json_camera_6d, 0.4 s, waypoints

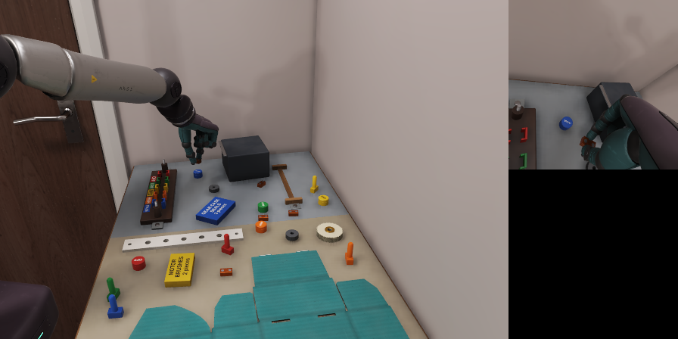R -144 -31 959, -2 88 48, 50 -41 77, 0, tips 15 36 125, 16 58 126, 6 44 65, -10 42 58, -22 41 52. Base. Camera 483, -3 -89 -45
{"arm": {"position": [-0.144, -0.031, 0.959], "rotation": [-0.868, -0.251, 0.429, 0.496, -0.406, 0.767], "gripper": 0.000, "thumb": [0.015, 0.036, 0.125], "index": [0.016, 0.058, 0.126], "middle": [0.006, 0.044, 0.065], "ring": [-0.010, 0.042, 0.058], "little": [-0.022, 0.041, 0.052]}, "base": [0.000, 0.000, 0.000]}

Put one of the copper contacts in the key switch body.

{"arm": {"position": [-0.226, -0.023, 0.990], "rotation": [-1.000, -0.030, -0.007, 0.008, -0.458, 0.889], "gripper": 0.000, "thumb": [0.016, 0.044, 0.123], "index": [0.017, 0.051, 0.123], "middle": [0.006, 0.044, 0.065], "ring": [-0.010, 0.043, 0.057], "little": [-0.021, 0.041, 0.052]}, "base": [0.000, 0.000, 0.000]}
